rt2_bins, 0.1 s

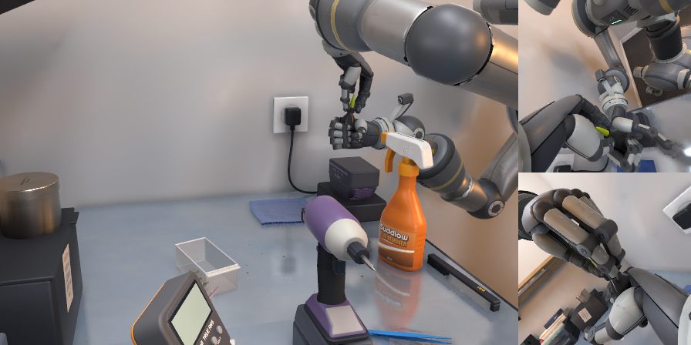R 581 273 203, -9 100 3, 99 8 9, 15, tips 13 4 104, 17 32 58, 5 30 57, -7 27 54, -18 27 52. L 578 216 244, 12 7 -99, 30 95 10, 13, tips 10 -28 102, 16 -56 107, 5 -52 104, -8 -34 53, -18 -33 48. Camera 229 1131 413, 50 -81 -30, -85 -52 0

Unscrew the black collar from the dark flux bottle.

0 128 128 128 128 128 128 202 128 128 128 128 128 128 128 128 128 128 128 128 128 128 128 128 128 128 132 131 89 215 128 128 128 128 128 128 128 128 128 128 128 128 128 128 128
